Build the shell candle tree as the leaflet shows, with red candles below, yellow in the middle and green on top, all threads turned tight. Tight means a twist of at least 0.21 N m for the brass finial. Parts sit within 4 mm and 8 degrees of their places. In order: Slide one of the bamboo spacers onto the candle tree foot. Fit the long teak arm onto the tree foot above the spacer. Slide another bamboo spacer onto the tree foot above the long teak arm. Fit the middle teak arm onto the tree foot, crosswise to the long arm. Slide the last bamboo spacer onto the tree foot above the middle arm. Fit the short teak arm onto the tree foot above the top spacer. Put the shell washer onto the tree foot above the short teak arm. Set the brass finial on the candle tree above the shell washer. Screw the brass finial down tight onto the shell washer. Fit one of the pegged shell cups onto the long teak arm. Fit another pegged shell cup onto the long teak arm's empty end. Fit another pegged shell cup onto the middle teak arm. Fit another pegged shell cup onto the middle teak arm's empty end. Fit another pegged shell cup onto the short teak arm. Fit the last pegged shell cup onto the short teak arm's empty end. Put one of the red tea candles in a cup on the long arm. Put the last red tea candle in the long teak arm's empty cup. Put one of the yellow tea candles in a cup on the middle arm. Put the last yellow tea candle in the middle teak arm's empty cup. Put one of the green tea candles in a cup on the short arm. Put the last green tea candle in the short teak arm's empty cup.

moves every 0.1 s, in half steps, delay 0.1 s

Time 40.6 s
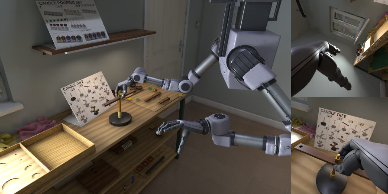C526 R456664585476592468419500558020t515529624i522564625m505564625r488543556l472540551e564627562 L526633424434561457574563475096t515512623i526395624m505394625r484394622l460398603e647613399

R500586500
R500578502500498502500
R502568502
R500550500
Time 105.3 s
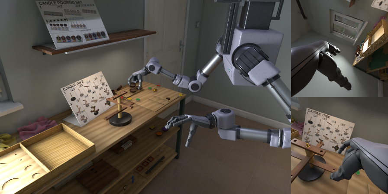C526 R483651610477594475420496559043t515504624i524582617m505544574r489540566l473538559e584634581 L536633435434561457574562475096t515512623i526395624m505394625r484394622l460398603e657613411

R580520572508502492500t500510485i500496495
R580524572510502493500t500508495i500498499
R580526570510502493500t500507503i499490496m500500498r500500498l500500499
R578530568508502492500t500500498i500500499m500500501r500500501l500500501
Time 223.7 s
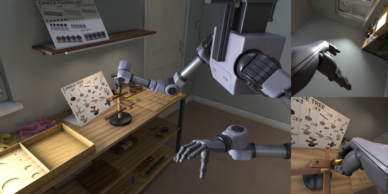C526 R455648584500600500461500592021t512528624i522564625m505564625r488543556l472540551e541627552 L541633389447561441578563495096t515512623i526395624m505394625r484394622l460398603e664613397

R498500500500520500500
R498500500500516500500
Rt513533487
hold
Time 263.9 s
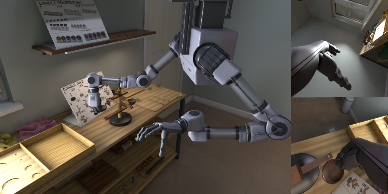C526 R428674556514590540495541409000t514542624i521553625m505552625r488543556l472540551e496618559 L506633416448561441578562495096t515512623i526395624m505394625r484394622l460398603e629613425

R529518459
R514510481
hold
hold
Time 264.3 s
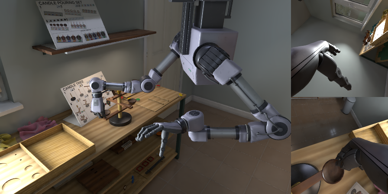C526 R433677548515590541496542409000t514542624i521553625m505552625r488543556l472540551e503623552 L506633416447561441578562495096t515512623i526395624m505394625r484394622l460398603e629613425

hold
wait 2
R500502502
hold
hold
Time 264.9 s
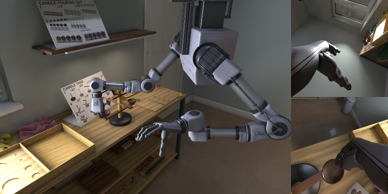C526 R433677548515590541496542409000t514542624i521553625m505552625r488543556l472540551e503623552 L506633416447561441578563495096t515512623i526395624m505394625r484394622l460398603e629613425

hold
R502508500500500502500
R502516500
R504518501
R500514502
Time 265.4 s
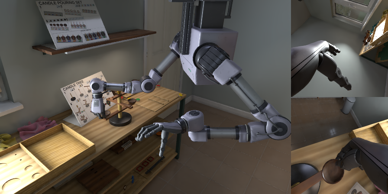C526 R433679548514590540495541409000t514542624i521553625m505552625r488543556l472540551e503623552 L506633416447561441578562495096t515512623i526395624m505394625r484394622l460398603e629613425

R500512502
R500510502t505529485i499482491m500488493
hold
R500502500
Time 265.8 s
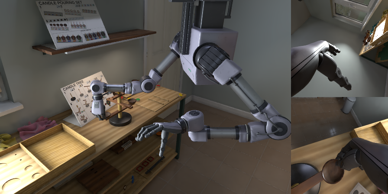C526 R433682549514590540495541409000t514542624i521553625m505552625r488543556l472540551e503623553 L506633416447561441578563495096t515512623i526395624m505394625r484394622l460398603e629613425

hold
hold
Rt503515494i499491496m500494497
Rt500499500i500499500m500499500
Ri500501500m500501500
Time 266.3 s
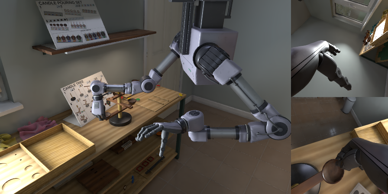C526 R433682549514590540495541409000t515542624i521553625m505552625r488543556l472540551e503624553 L506633416447561441578563495096t515512623i526395624m505394625r484394622l460398603e629613425

hold
Rt500501500i500501500m500501500
Rt500500499i500501500m500501500
Rt500496499i500505499m500505499
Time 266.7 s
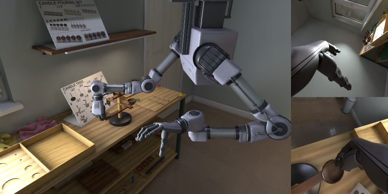C526 R433682549514590540495541409000t514540625i521555625m505554625r488543556l472540551e503624553 L506633416447561441578563495096t515512623i526395624m505394625r484394622l460398603e629613425

Rt500490499i501508499m500510499r500498504l500499504
Ri501507500m500508500r500497506l501497505
Rt500495501i500504501m500504501r500497507l501498506
Ri500500501r500499506l500499505
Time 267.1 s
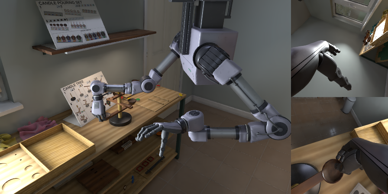C526 R433682549514590540495541409015t514532624i522562625m505562624r488541559l473539554e503624553 L506633416447561441578563495096t515512623i526395624m505394625r484394622l460398603e629613425

hold
Rt501501500l500500502
Rr500500501l500500501
hold
R499490496t500499500i500501500m500501500
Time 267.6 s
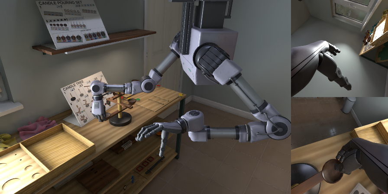C526 R433682549514590540495541409016t515531624i522562626m505562625r489540565l473538559e503624553 L506633416447561441578563495096t515512623i526395624m505394625r484394622l460398603e629613425

R497472487
R489458494
R478448516
R471448551500502500500
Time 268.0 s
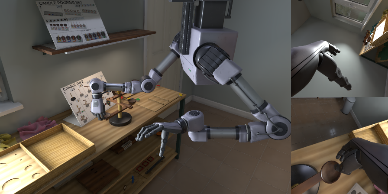C526 R433677547514590540495541409017t515530624i522563626m505563625r489540566l473538559e503623552 L506633416447561441578562495096t515512623i526395624m505394625r484394622l460398603e629613425

R471454580
R475460597500502502500
R482466605500502502500
R489472608
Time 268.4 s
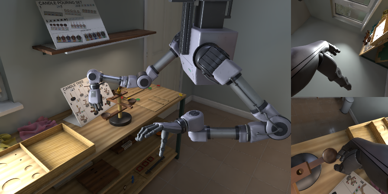C526 R427667562514591540494541409018t515530624i522563626m505563625r489540566l473538559e497619561 L506633416447561441578563495096t515512623i526395624m505394625r484394622l460398603e629613425

R499480608500502500500
R511486613502502500500
R519494610502502502500
R529502606
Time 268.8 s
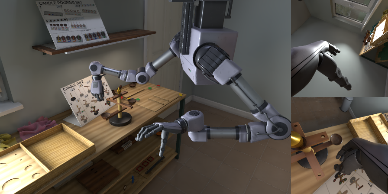C526 R426662586513591540492541409018t515530624i522563626m505563625r489540566l473538559e496618577 L506633416447561441578563495096t515512623i526395624m505394625r484394622l460398603e629613425

R539506606500502500500
R548512602502504500500
R553518595
R559526586500502502500
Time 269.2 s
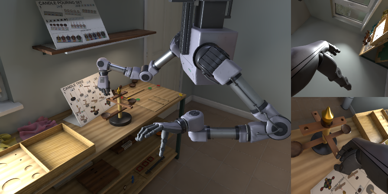C526 R434663609513590541490542410018t515530624i522563626m505563625r489540566l473538559e503621595 L506633416447561441578563495096t515512623i526395624m505394625r484394622l460398603e629613425

R565528579500502502500
R560528566
R547524547
R528514524
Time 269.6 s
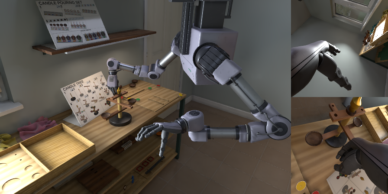C526 R447669626513590541489542410018t515530624i522563626m505563625r489540566l473538559e517623611 L506633416447561441578562495096t515512623i526395624m505394625r484394622l460398603e629613425

R512506511
hold
R500500500
hold
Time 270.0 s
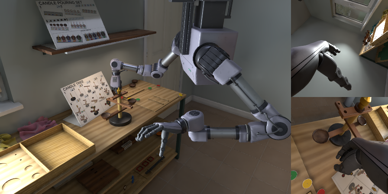C526 R451671629513591540489542410018t515530624i522563626m505563625r489540566l473538559e522623615 L506633416447561441578563495096t515512623i526395624m505394625r484394622l460398603e629613425

B499497500
B497490500
B495480500
B492469500
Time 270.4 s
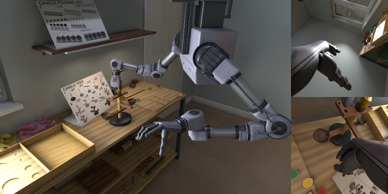C526 R451671631513591540489542410018t515530624i522563626m505563625r489540566l473538559e522623617 L506632419447561441578563495096t515512623i526395624m505394625r484394622l460398603e629613426

B490460500
B488451500
B486444500
B484439499
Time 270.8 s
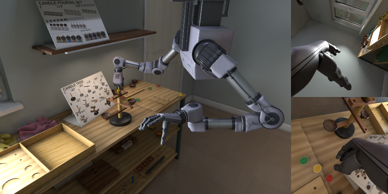C526 R454671650513591540489542410018t515530624i522563626m505563625r489540566l473538559e524623633 L509633437447561441578562495096t515512623i526395624m505394625r484394622l460398603e632613443

B483436499
B483435500
B484436500
B484436500
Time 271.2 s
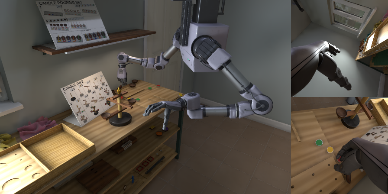C526 R458671679513591540489542410018t515530624i522563626m505563625r489540566l473538559e528623661 L513633466447561441578562495096t515512623i526395624m505394625r484394622l460398603e636613471

B485440500
B486447500
B488453500
B490462500
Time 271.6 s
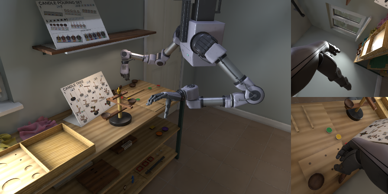C526 R462671704513591540489542410018t515530624i522563626m505563625r489540566l473538559e532623687 L517633491447561441578562495096t515512623i526395624m505394625r484394622l460398603e640613497

B493471500
B496482500
B498492500
hold
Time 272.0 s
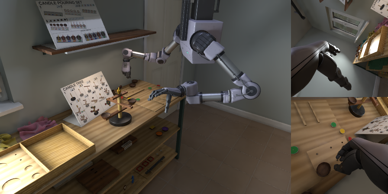C526 R464671716513591540489542410018t515530624i522563626m505563625r489540566l473538559e534623701 L518633503447561441578563495096t515512623i526395624m505394625r484394622l460398603e641613511

hold
hold
hold
hold
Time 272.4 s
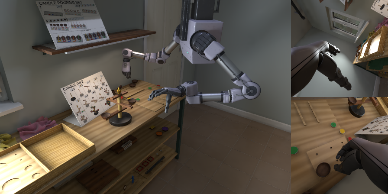C526 R464671716513591540489542410018t515530624i522563626m505563625r489540566l473538559e534623701 L518633502447561441578563495096t515512623i526395624m505394625r484394622l460398603e642613511

hold
R498520498
R498542498
R499560496
